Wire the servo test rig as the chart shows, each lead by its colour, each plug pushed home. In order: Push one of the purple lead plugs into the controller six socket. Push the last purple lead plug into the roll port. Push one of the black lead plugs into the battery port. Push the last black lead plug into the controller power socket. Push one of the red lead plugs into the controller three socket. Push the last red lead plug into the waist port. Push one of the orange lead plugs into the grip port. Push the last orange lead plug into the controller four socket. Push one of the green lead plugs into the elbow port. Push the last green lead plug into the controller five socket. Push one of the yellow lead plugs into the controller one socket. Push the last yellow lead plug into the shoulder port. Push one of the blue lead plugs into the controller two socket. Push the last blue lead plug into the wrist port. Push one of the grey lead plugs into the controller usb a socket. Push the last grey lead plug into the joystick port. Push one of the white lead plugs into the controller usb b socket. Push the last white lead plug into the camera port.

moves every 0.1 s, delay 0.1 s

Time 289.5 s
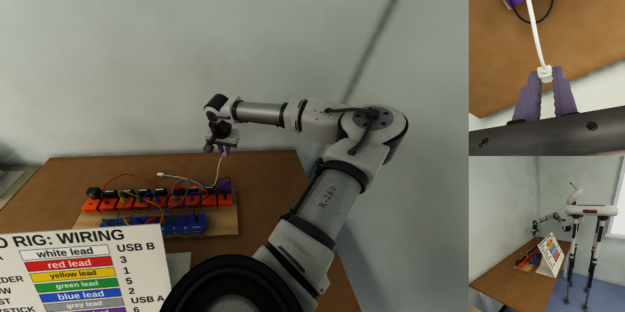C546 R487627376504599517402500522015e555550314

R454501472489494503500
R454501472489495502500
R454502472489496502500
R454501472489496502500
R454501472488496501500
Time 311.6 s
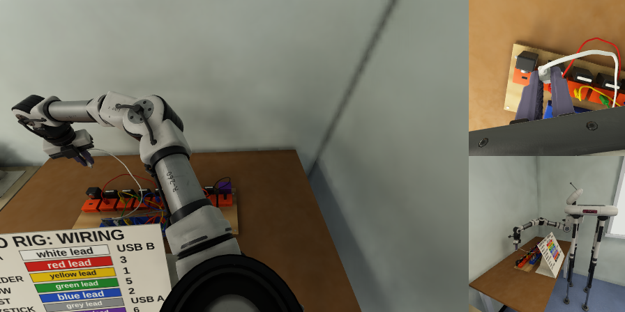C546 R367621357491599513585500553011e458554327

R491502479506483505500
R491505479506483506500
R492508480506483506500
R493511482506483506500
R493515484505483507500
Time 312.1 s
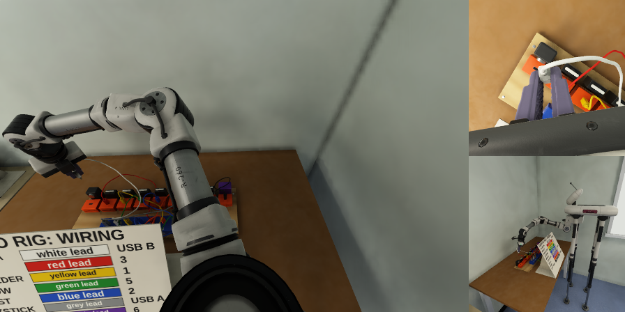C546 R362624346476595520563500577011e464551328

R494518486504483508500
R495520489504483508500
R497521492504483508500
R498522494503483508500
R498523496502483508500
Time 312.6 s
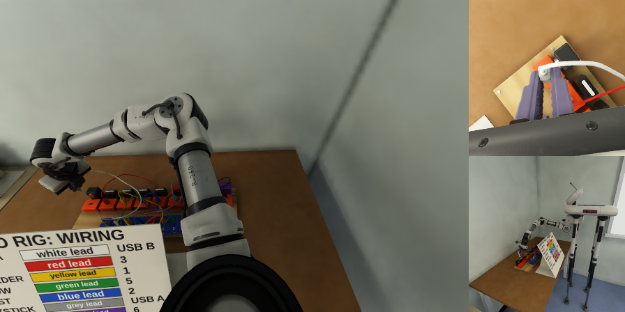C546 R359634340457589516536500593011e471556332

R499524498502483508500
R500524499502483509500
R500523500501483509500
R500522500501484508500
R500519500500488506500
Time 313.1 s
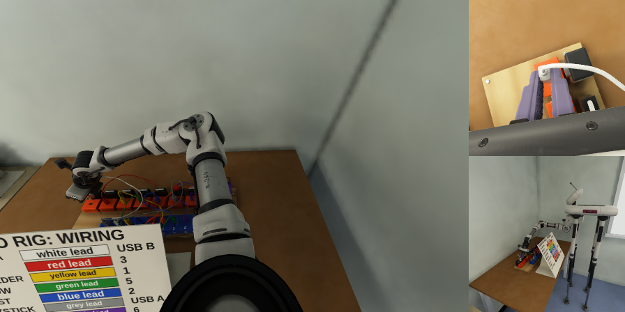C546 R359646339441580502504500600011e479569337

R500515500500493504500
R500508500
hold
hold
R500501500
R499503500
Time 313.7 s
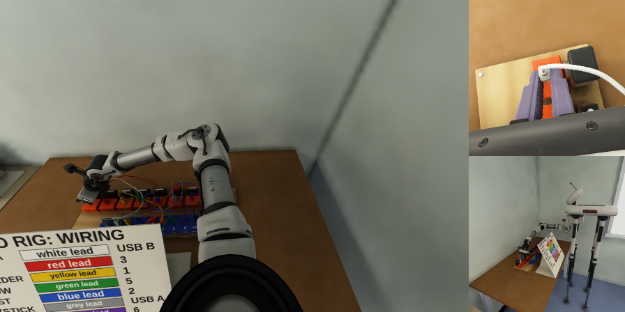C546 R359652339437577497495500600011e482578338

R498504499
R498505498
R499505499
R500506500
R500506500
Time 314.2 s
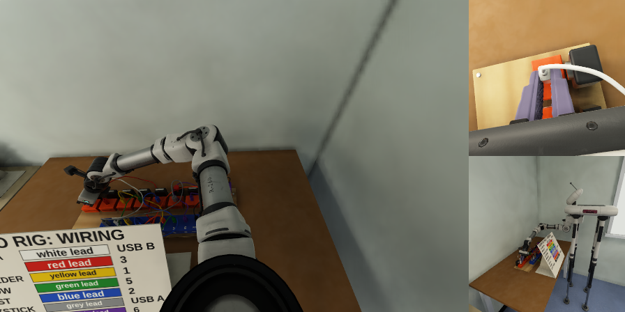C546 R358654339437578497495500600011e481579338

R500506499
R500508499
R501509499
R501510499
R501512500
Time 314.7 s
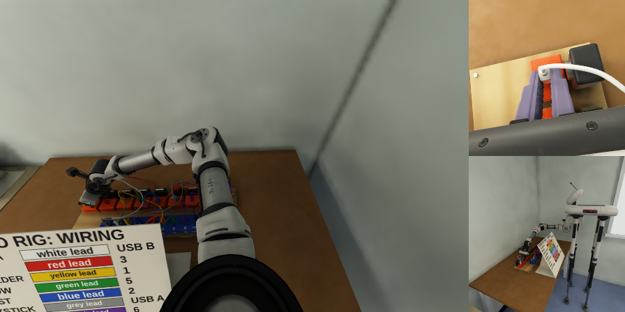C546 R358656339436577497495500600011e480581338

R501512499
R501513500
R499501501500500500500
R500500500500500498500
hold
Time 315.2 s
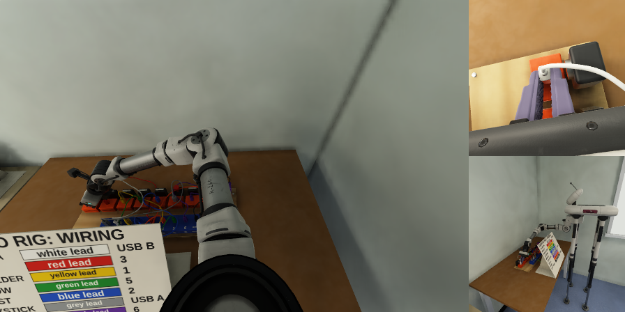C546 R358656339436576497495500600011e481582338

hold
hold
hold
R501500500499500500514
R501499500499500499511
R501499499500500499500
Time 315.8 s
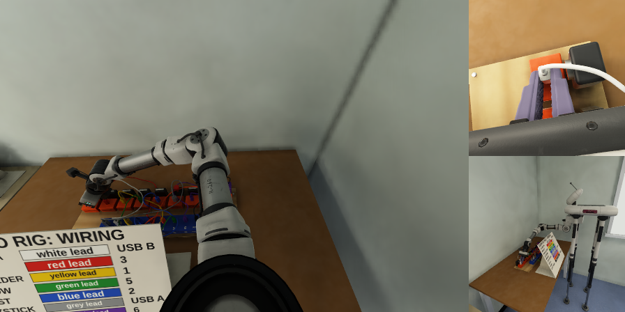C546 R358656339436577497495500600011e481581338

hold
hold
hold
hold
R503496501
R508490501
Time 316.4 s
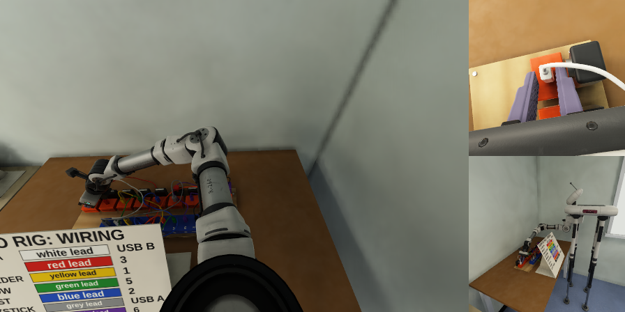C546 R358656338437578497495500600022e480581338

R513480501
R516471501
R516462500
R515454500
R522455500
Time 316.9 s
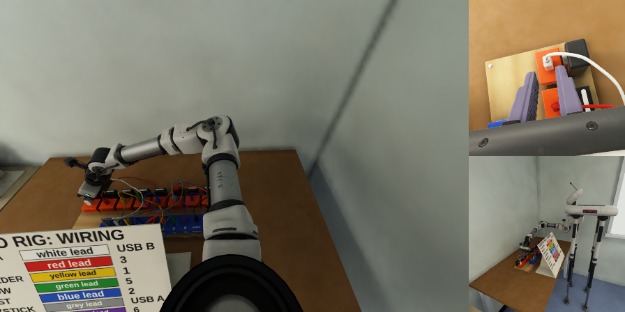C546 R366641339437578497496500600022e488573339

R531462500
R526477500
R512491500
hold
hold
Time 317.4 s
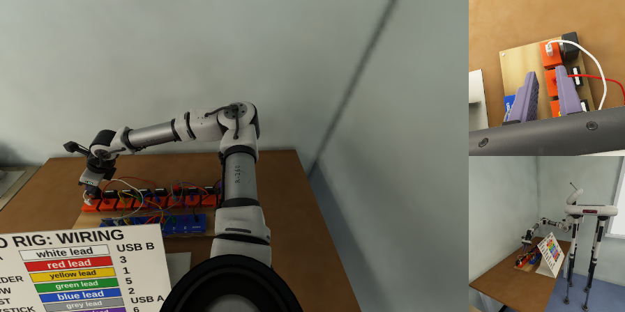C546 R376627339437578497495500600022e501563338

R521495501500500500540
R543491501500500500540
R554491501500500500540
R554494499500499500540
R553496499500499500540
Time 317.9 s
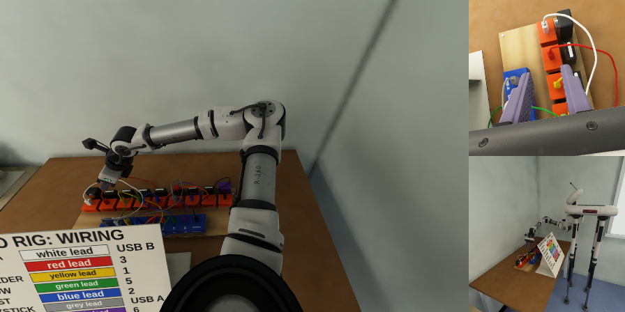C546 R393624339437578497496500600040e516561336

R553497500500500500533
R554498500
R554498500
R553498500
R553498500
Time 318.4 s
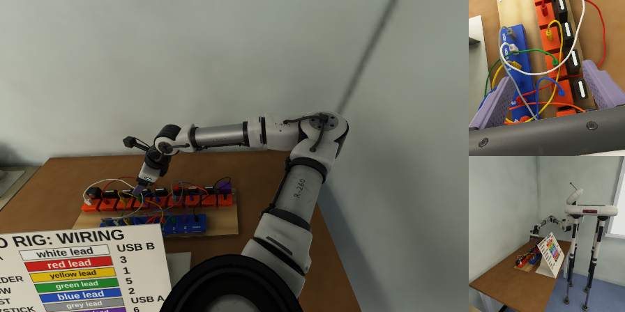C546 R422623339437578498496499600081e544561325

R554498499
R554497499
R553497500
R553497500
R554498500
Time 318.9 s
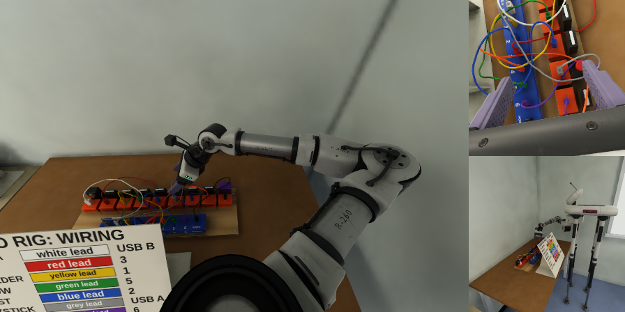C546 R451621339437578498496499600081e568566306

R554498500
R553498500
R552498500
R545498500
R537498500
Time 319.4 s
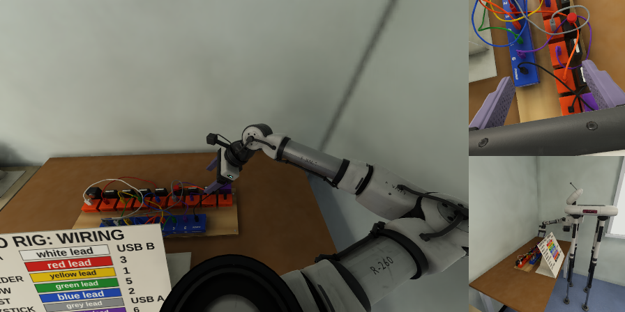C546 R479620339437577498496500600081e582573282

R526499500e506501482
R517500500e503499489
R509500500
hold
hold
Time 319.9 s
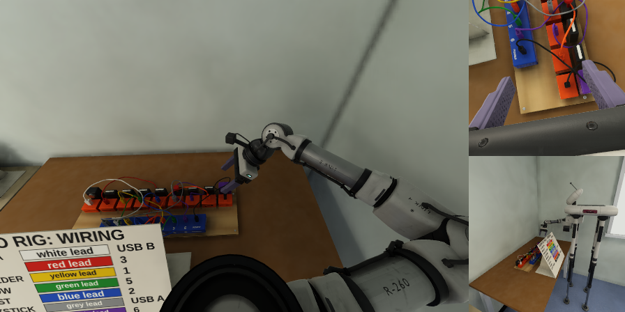C546 R489619339437578497495500600081e586574273

hold
hold
hold
hold
hold
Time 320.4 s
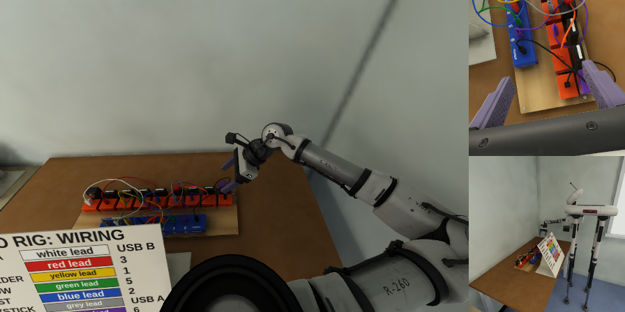C546 R489619339437578497495500600081e586574273

hold
hold
hold
hold
hold
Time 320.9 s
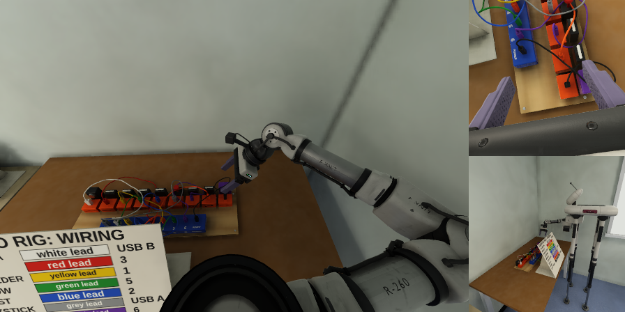C546 R489619339437578497495500600081e585574273

done
